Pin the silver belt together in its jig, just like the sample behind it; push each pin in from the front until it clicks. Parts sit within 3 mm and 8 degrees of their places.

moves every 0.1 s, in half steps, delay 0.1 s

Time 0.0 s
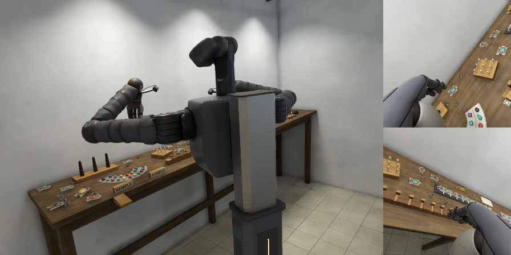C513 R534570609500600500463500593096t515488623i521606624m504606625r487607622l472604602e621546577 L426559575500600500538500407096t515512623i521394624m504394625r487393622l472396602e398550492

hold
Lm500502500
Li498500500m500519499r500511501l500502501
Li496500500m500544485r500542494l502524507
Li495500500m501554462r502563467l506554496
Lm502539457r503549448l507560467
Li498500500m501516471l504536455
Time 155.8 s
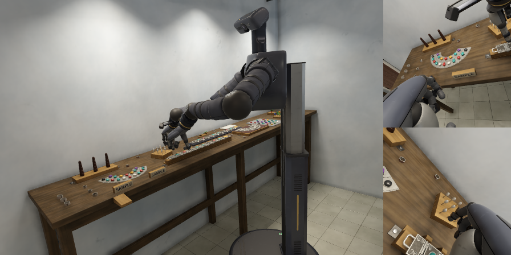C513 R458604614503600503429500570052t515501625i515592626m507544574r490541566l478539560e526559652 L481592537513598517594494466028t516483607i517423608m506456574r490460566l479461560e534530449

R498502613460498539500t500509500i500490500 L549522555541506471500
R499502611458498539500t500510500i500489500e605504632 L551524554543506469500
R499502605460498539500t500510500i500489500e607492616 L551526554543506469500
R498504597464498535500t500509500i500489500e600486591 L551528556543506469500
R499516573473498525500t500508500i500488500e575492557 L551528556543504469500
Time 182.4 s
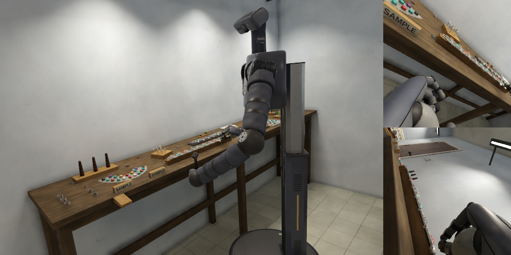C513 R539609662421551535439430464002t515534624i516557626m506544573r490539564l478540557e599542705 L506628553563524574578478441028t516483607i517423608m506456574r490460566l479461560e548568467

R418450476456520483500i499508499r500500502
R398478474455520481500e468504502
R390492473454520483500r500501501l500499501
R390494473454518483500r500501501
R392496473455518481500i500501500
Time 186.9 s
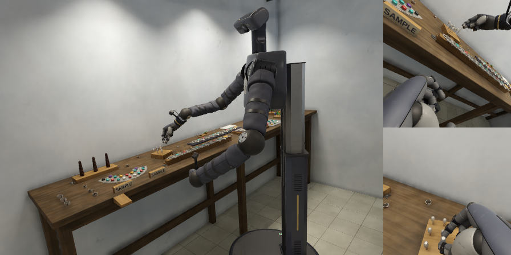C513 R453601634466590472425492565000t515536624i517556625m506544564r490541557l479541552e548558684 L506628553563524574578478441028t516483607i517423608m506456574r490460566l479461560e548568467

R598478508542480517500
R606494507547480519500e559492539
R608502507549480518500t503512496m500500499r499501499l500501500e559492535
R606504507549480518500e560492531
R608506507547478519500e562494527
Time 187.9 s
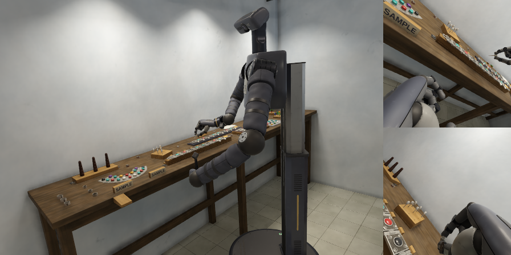C513 R509599641435570528426432498000t516536624i517556625m506545563r490542556l478542551e580553700 L506628553563524574578478441028t516483607i517423608m506456574r490460566l479461560e548567467

R608506511549480518500
R608510511549480518500
R606520511547480519500e535492506
R600532512545480519500e526502499
R578556509536484514500
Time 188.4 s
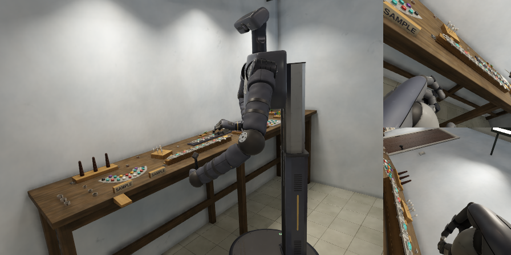C513 R534602644420545539441430459000t516536624i517556625m506545563r490542556l478542551e591550702 L506628553563524574578478441028t516483607i517423608m506456574r490460566l479461560e548568467

R551578506525490509500
R525582503
R508574501
R498552502
R495530505
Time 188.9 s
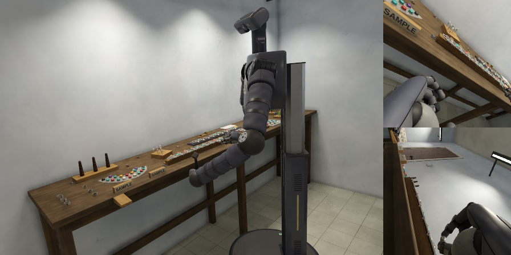C513 R540620645416537540446433449000t516536624i517556625m506545563r490542556l478542551e592560695 L506628553563524574578478441028t516483607i517423608m506456574r490460566l479461560e548568467

R493514509
R491506509
R491502509502500500500
R493500507
R497500504
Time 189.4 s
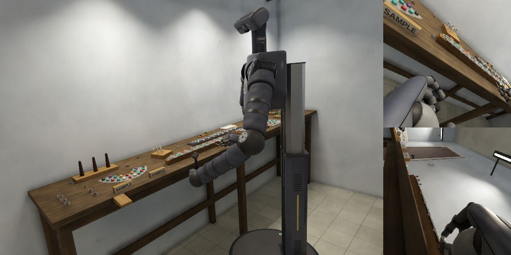C513 R538622647416537540446433449000t516536624i517556625m506545563r490542556l478542551e592560695 L506628553563524574578478441028t516483607i517423608m506456574r490460566l479461560e548568467

hold
hold
R499496506498498498500
R497494512498494498500
R495496511498496498500
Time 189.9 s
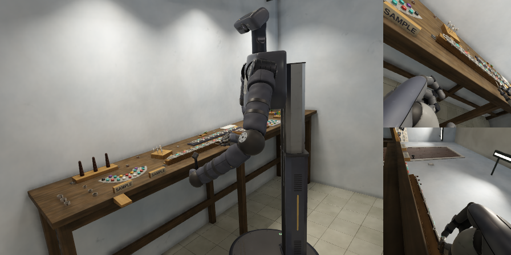C513 R538621648416538538447433448000t516536624i517556625m506545563r490542556l478542551e592558696 L506628553563524574578478441028t516483607i517423608m506456574r490460566l479461560e548568467

R493498507
R493500507
R495500507
R495500507
R495500505
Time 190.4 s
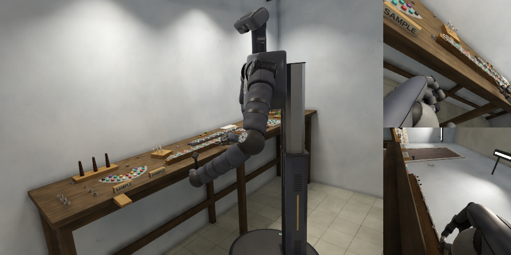C513 R536621650416538538447433449000t516536624i517556625m506545563r490542556l478542551e591557697 L506628553563524574578478441028t516483607i517423608m506456574r490460566l479461560e548568467

R496500502
hold
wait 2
R495500507
R489500511
R486500514
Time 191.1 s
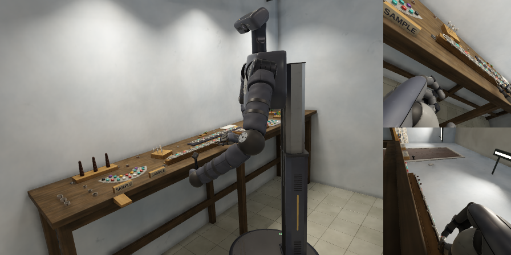C513 R535621652416538538447433448000t516536624i517556625m506545563r490542556l478542551e591556698 L506628553563524574578478441028t516483607i517423608m506456574r490460566l479461560e548568467

R488500514
R490498513
R489500511t502509497i500491497
Rt501503499i500497499
Rt500499500i501501500
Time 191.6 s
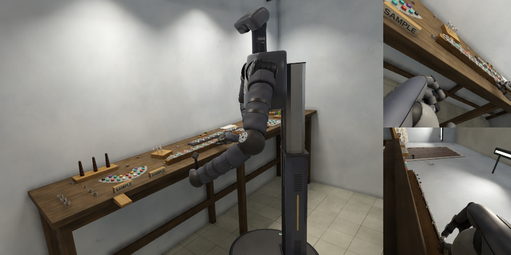C513 R533621654416538537447433448001t517535624i516556625m506545563r490542556l478542551e590555698 L506628553563524574578478441028t516483607i517423608m506456574r490460566l479461560e548568467

R500500502t500498500i501502500
R502500498t499498500i500503500
R510500487
R521500477t498504500i499497500m500499512r500498510l501497509e499510492
R522500479
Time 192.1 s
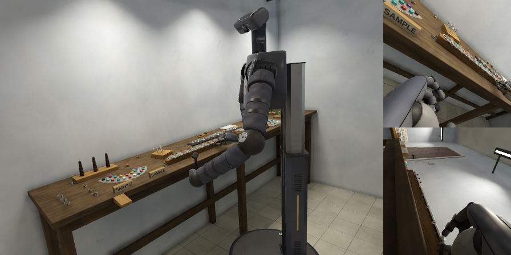C513 R535621652416539537446433449003t516533624i517559625m506544566r490541559l478540553e590556698 L506628553563524574578478441028t516483607i517423608m506456574r490460566l479461560e548567467

R515500488t500504500i500495500
R507502493t500504500i500495500
Rt500504500i500495500
R500500500t500504500
Rt500504500
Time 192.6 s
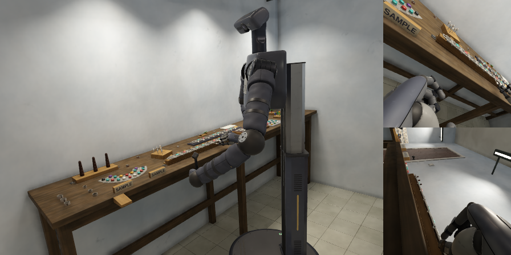C513 R537621650416538538447433449000t515539624i516552626m506544575r490540566l479539560e591557697 L506628553563524574578478441028t516483607i517423608m506456574r490460566l479461560e548567467

R500500502t500503499i501495498m500500499l500500499
R495500505t501508497i502490496m500500498r500500498l500501498
R489500509t500505498i501494498m500500497r500500497l501500497
R485500512m500500497l501500497
R486500514m500500497r500500497l501500498
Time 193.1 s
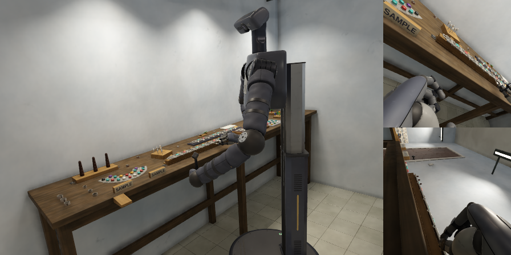C513 R535621652416538537447433448000t515540624i517551625m506544572r490540563l479539557e590557697 L506628553563524574578478441028t516483607i517423608m506456574r490460566l479461560e548567467

R488500514t501506498i501493498m500500497r500501498
R484500518t500508498i501491497r500501498l500501499
R480500521500502500500t500508498l500501499
R479500523m500500499l500501499
R479500523r500500499
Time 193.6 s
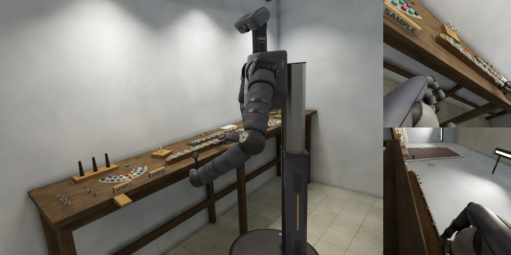C513 R532621654416539537446433449000t515540625i517550625m506544568r490541561l479540555e590555699 L506628553563524574578478441028t516483607i517423608m506456574r490460566l479461560e548567467

R480500521
hold
hold
hold
hold
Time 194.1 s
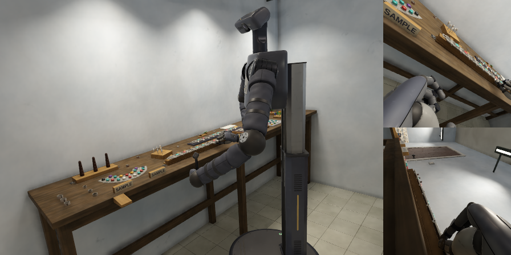C513 R531621655416539537446433449000t516539625i517550625m506544568r490541560l479540555e589554699 L506628553563524574578479441028t516483607i517423608m506456574r490460566l479461560e548567467

R484502516
R482502518
hold
hold
hold
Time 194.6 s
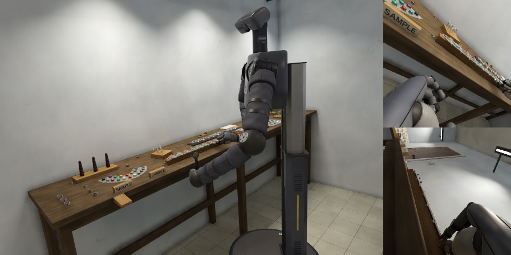C513 R531621655416540537446433449000t516539625i517549625m506544568r490541560l479540555e589554699 L506628553563524574578479441028t516483607i517423608m506456574r490460566l479461560e548567467

R480502521
R479502523
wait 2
R479502523
hold
R480502521
R491500509500502502500
R503496496498500500500
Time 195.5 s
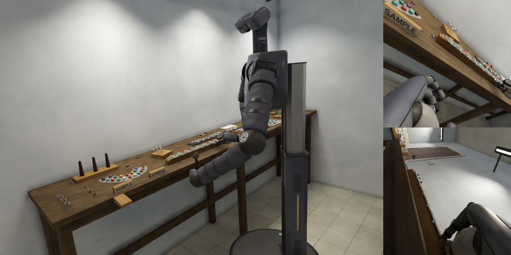C513 R531621655416540536446433449000t516539625i517549625m506544568r490541560l479540555e589554699 L507628553563524574578479441028t516483607i517423608m506456574r490460566l479461560e548567467

R505472491492502497500t500504498i500498499m500500501r500500501l500500501
R501442492483508492500t500497499i499507501m500500504r500500502l501499503
R481426492472514487500t500492500i498514501m500500506l500499504
R455426491462516484500t500492500r500500502l500499503
R423450497456518483500r500500502e478468517
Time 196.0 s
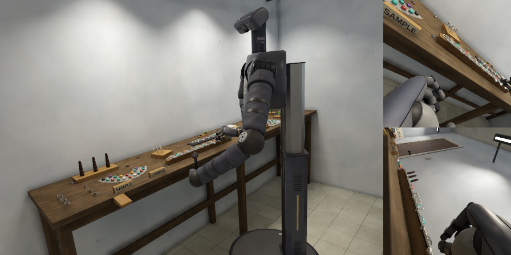C513 R528607653423554534437430468005t515532625i515560626m506544574r490541563l478539558e590545704 L506628553563524574578478441028t516483607i517423608m506456574r490460566l479461560e548567467

R400478502453520481500r500500502e464486506
R388490503454520483500r500500502l501500501
R390494503456520483500
R392496503455520481500r500499501
R392498503455520481500
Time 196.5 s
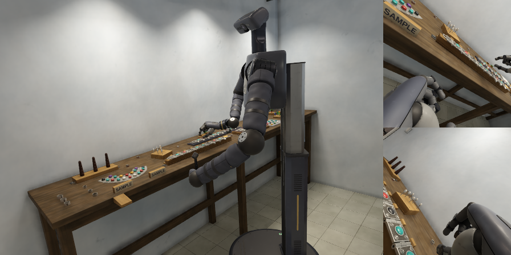C513 R500605653439577519423437511009t515530625i515563626m506544574r490541566l479539560e581544704 L506628553563524574578478441028t516483607i517423608m506456574r490460566l479461560e548567467

R390498505455520481500e446506490
R388498507455520481500e440504487
R388498507455520481500e440504485
R392498505455520481500e439506479
R392498505455520481500e437504475
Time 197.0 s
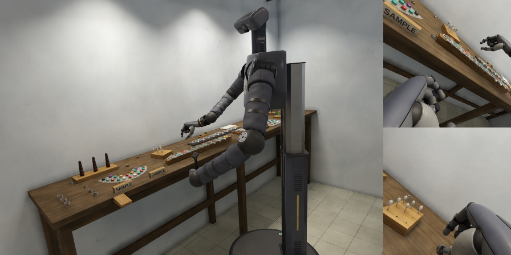C513 R470605654455589493420463547009t515530625i515563626m506544574r490540566l479539560e565546700 L506628553563524574578478441028t516483607i517423608m506456574r490460566l479461560e548568466

R392500505455520481500e432502472
R396500507456520483500e432502468
R404502506460518485500e436500467
R430512504470514487500
R458522501483508492500
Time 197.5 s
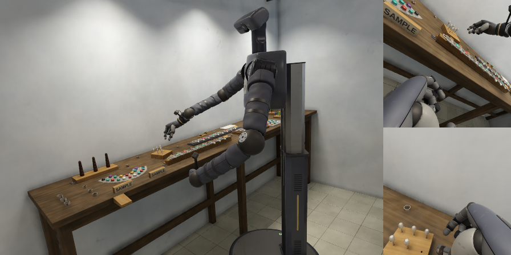C513 R444606654465587466426497567009t515530625i515563626m506544574r490540566l479539560e548546692 L506628553563524574578478441028t516483607i517423608m506456574r490460566l479461560e548568466

R482518500492504497500
hold
hold
hold
R489512491502500498500
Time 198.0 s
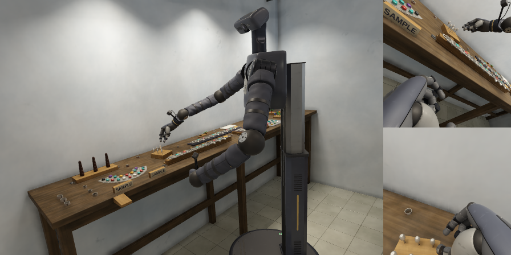C513 R442608654466586463427500569009t515530625i515563626m506544574r490540566l479539560e546547690 L506628553563524574578478441028t516483607i517423608m506456574r490460566l479461560e548568466

R479522480501500494500
R479524478501500494500
R484522486
R491518491
R497516494t500505500i501494500
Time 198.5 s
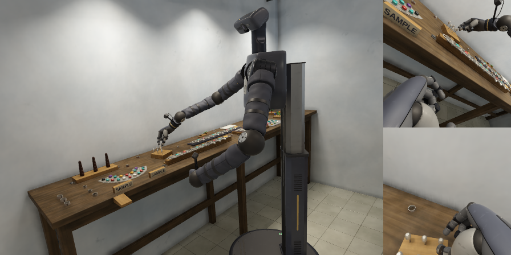C513 R437614650469588464427502569009t515530625i515563626m506544574r490540566l479539560e541550684 L506628553563524574578478441028t516483607i517423608m506456574r490460566l479461560e548568466

R500512500t500506500i501493500
R500506500i501492500
Rt500505500i501493499
Rt500504499
Rt501509497i502491496m500500498r500500498l500500498
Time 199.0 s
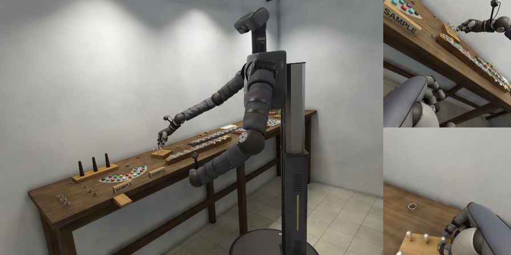C513 R437615649468588464427502569001t515534625i516556627m506544574r490540566l479539560e541551683 L506628553563524574578478441028t516483607i517423608m506456574r490460566l479461560e548568467

Rt501514495i502487494m500500497r500500497l500500497
Rm500500497r500500497l501500497
R500500500i502487495m500500497r500500497l501501497
Rt502512496m500500497r500500497
Rm500500497r500500497l500500498
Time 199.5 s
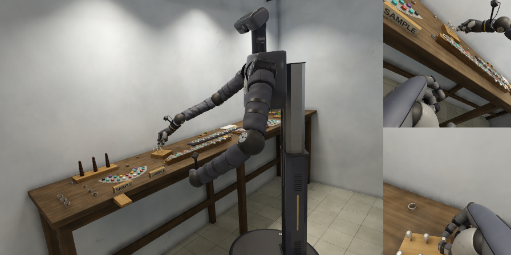C513 R437616649468588464427502569000t515535624i516556626m506544569r490540561l479540555e541551683 L506628553563524574578478441028t516483607i517423608m506456574r490460566l479461560e548568467

R500496500m500500497r500500497l500500498
R500480500
R500460500m500500497r500501498l500501498
R502444500502500500500e498472518
R512436499506498501500m500500497r500501498l500501498
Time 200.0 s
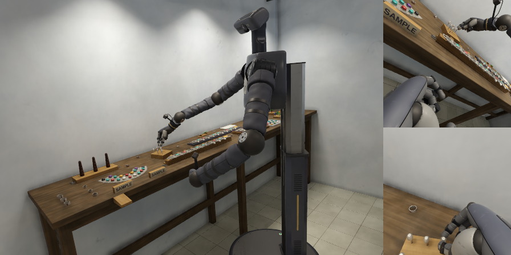C513 R437608649468588465427502569000t515535624i516556626m506544565r490541558l479540552e541548686 L506628553563524574578478441028t516483607i517423608m506456574r490460566l479461560e548568467

R541444491521490508500
R575458485534484514500
R596478480542482517500m500501499r499502499l500501499e551498536
R604494479547480519500e552502530
R606502477549478518500e551508524
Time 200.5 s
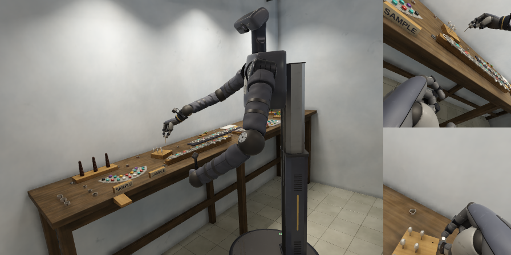C513 R454599647462591485421477557000t515535624i516556626m506545563r490542556l478542551e551545695 L506628553563524574578478441028t516483607i517423608m506456574r490460566l479461560e548568467

R608504477547478519500e549510518
R608504477547478519500e546512515
R608504479549478520500e544514511
R608504479549480520500e541516507
R608504479547480519500e541516503
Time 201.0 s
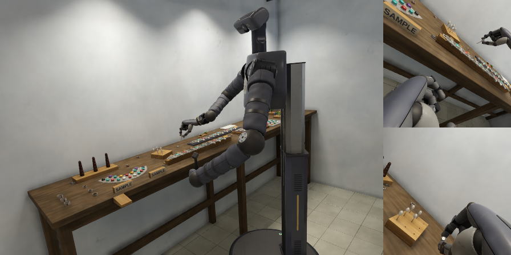C513 R482599642446583515421444523000t515535624i516556626m506545563r490543556l478542551e564548698 L506628553563524574578478441028t516483607i517423608m506456574r490460566l479461560e548568467

R608506481549478518500e539514503
R608508481549478518500
R608508481549478520500
R608510481549480520500
R607518483549480518500e531522492
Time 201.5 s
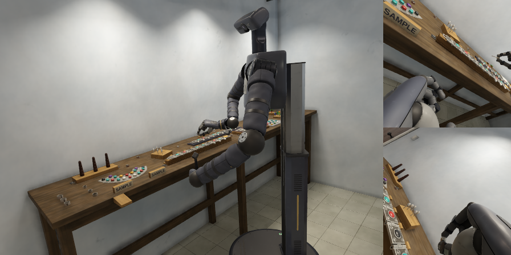C513 R510599638428560535432429480000t515535624i516556626m506545563r490543556l478542551e574553699 L506628553563524574578478441028t516483607i517423608m506456574r490460566l479461560e548567467

R601530484546480517500t503513496e525524489
R577556489536484514500e517534478
R551578492523490509500e508542469
R526582495513494505500
R508574499
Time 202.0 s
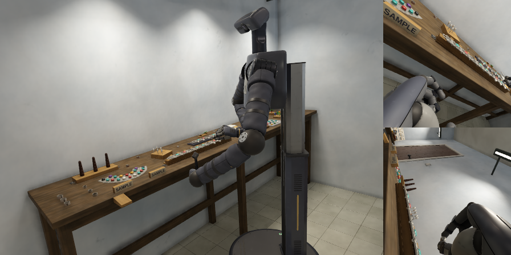C513 R530613635416537540446433449000t516535624i516556626m506545563r490543556l478542551e578562692 L506628553563524574578478441028t516483607i517423608m506456574r490460566l479461560e548567467

R498552502
R495530505
R493514507
R493506509
R493502509
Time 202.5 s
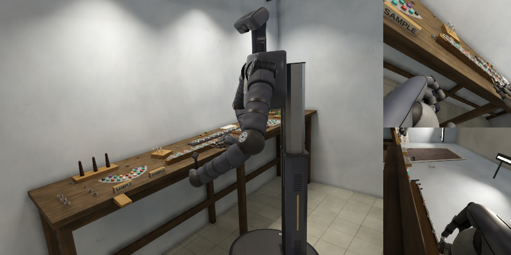C513 R529621637416537540446433448000t516535624i516556626m506545563r490543556l478542551e578565690 L506628553563524574578478441028t516483607i517423608m506456574r490460566l479461560e548567467

R493502509
R495500507
hold
hold
hold
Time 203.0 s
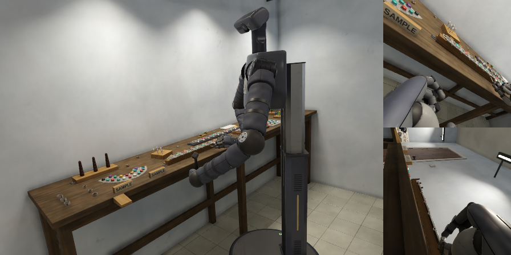C513 R528622638416537540446433448000t516535624i516556626m506545563r490543556l478542551e578565690 L506628553563524574578478441028t516483607i517423608m506456574r490460566l479461560e548567467

R500498504498498498500
R499496508496496497500
R497496510
R495498509
R495500507
R495500505
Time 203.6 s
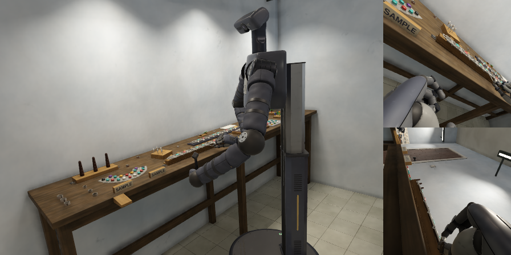C513 R527621640416539538446433449000t516535624i516556626m506545563r490543556l478542551e578562692 L506628553563524574578478441028t516483607i517423608m506456574r490460566l479461560e548567467

R495500505
R495500505
R497500504
hold
hold
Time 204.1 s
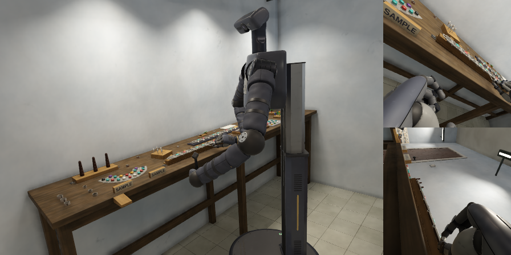C513 R526621641416539538446433449000t516535624i516556626m506545563r490543556l478542551e578562693 L506628553563524574578478441028t516483607i517423608m506456574r490460566l479461560e548567467

hold
R495500505
R489500509
R486500514500502500500
R488500514
R489500511
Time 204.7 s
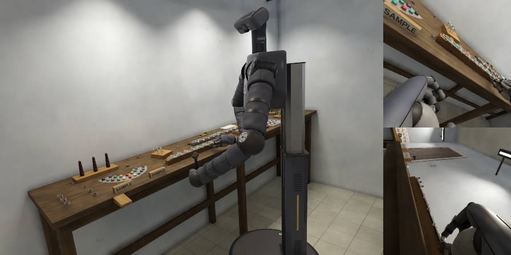C513 R524621643416539538446433449000t516535624i516556626m506545563r490543556l478542551e577560694 L506628553563524574578478441028t516483607i517423608m506456574r490460566l479461560e548567467

R491498511t501510497i501490497
R495500507t500503499i500497499
R498500502t500499500i500501500
R500500500t500498500i500502500
R502500498t500497500i500503500e492500499
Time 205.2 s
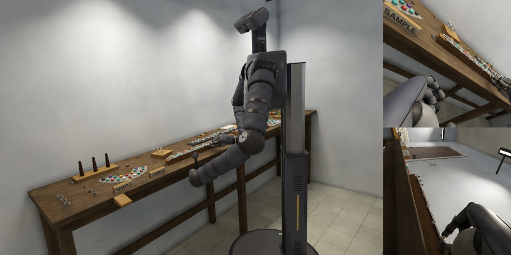C513 R523621644416539538446433449003t516533624i516558626m506545563r490543556l478542551e577560694 L506628553563524574578478441028t516483607i517423608m506456574r490460566l479461560e548567467

R511500489t500497500i500503500
R520500479t499505500i500494500m500498512r500497510l501497509
R522502479i500494500
R516502486i501492499
Rt500505500
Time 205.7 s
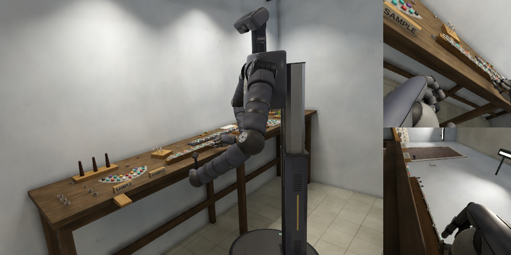C513 R526621641416539538445433449000t515537624i516554626m506543574r490540565l479539559e577562692 L506628553563524574578478441028t516483607i517423608m506456574r490460566l479461560e548567467

R502500498t500505500
Rt500505500
Rt501504498i501495498m500500499
Rt501505498i501493498m500500497r500501498l500500498
R495500505r500500497
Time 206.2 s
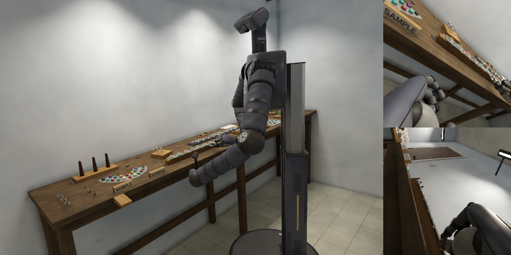C513 R527621640416539538445433449000t515540624i517551626m506543573r490540564l478539558e577562692 L506628553563524574578478441028t516483607i517423608m506456574r490460566l479461560e548567467

R487500512m500500497r500500497l501500497
R486498514m500500497r500501498l501501498
R486498514r500501498
R488500514t500507498i501492498l500501499
R486500518t500508497i501492497m500500499
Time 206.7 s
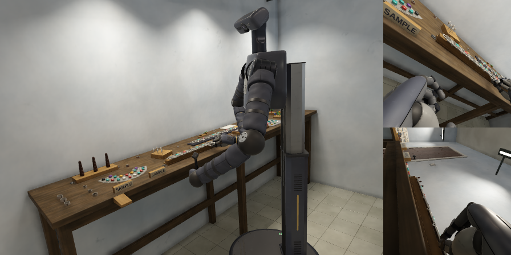C513 R524621643416539538446433449000t515540625i517550625m506543569r490541561l479540556e577560694 L506628553563524574578478441028t516483607i517423608m506456574r490460566l479461560e548567467

R482500520l500500499
R481502522
R481502522m500501499
R482500520r500501499
hold
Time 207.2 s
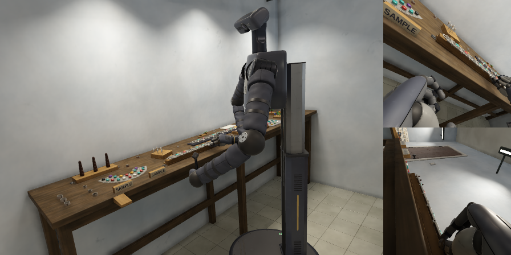C513 R521621646416540537446433449000t515539624i517550625m506544568r490541561l479540555e577559695 L506628553563524574578478441028t516483607i517423608m506456574r490460566l479461560e548567467

hold
R486502516
hold
R490500513
R497500504500500500500
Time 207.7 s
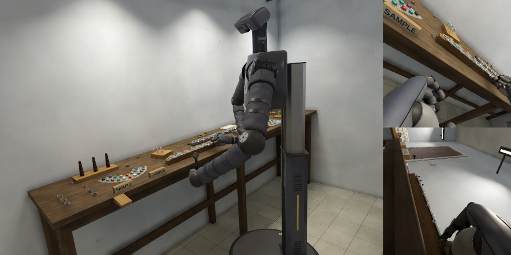C513 R521621645416540537446433449000t516539624i517550625m506544568r490542560l479540555e577559695 L506628553563524574578478441028t516483607i517423608m506456574r490460566l479461560e548567467

R505496495498500500500
R507472491492504497500t500504499i500497499m500499501r500499501l500500501
R503446490485508494500t500496500i499507501m500499504r500498503l500500502e502474520
R485430492474512489500t500491500i498513500m500500506r500498504e497462527
R463430494464516486500t500491500l500500502
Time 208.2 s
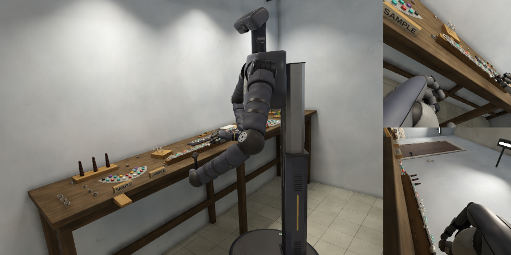C513 R520610643422551536438430464003t515534624i516558625m507544573r490539564l478540557e577554699 L506628553563524574578478441028t516483607i517423608m506456574r490460566l479461560e548568467

R437450496456518485500i499508500r500500502l500500502
R417474498454518483500
R407488501453520481500r500501501
R403492502453520481500r500501501e459490497
R403494502453520481500l501499501e455490493
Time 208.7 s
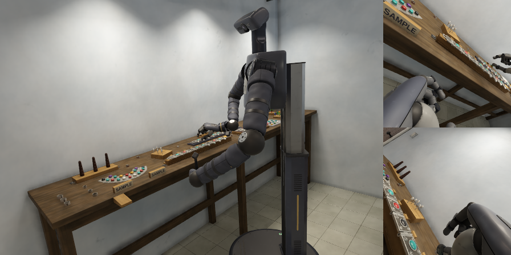C513 R497605643438575522424435506009t515530624i515563625m507544574r490540566l478540558e570549700 L506628553563524574578478441028t516483607i517423608m506456574r490460566l479461560e548568467

R402496502453520481500e457492491
R402498502453520481500e458494489
R402498504455520481500e456494489
R404498504455520481500e456494487
R404498504453520481500e456494483
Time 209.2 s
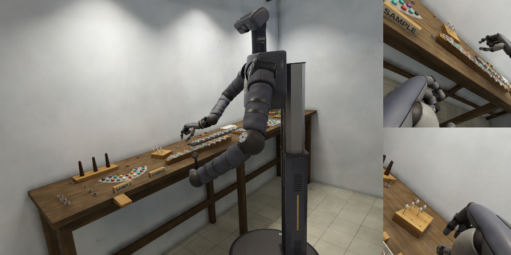C513 R474605642452588499420457541009t515530624i515563625m507544574r490541566l479539559e559548697 L506628553563524574578478441028t516483607i517423608m506456574r490460566l479461560e548568466

R404498504453520481500e453494479
R406500503455520481500e451494478
R412500505458520483500e453494475
R420502504462518484500
R442512503471512489500
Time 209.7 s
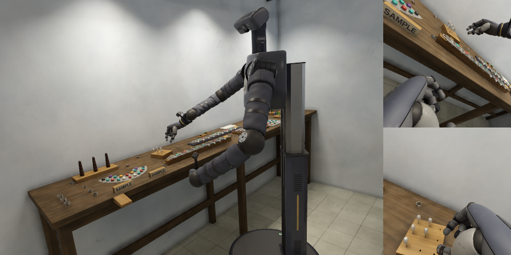C513 R448605642465588468426495567009t515530624i515563625m507544574r490541566l479539559e546546691 L506628553563524574578478441028t516483607i517423608m506456574r490460566l479461560e548567467

R464522502481508494500
R486518502
hold
R502500500500500500500
hold
hold
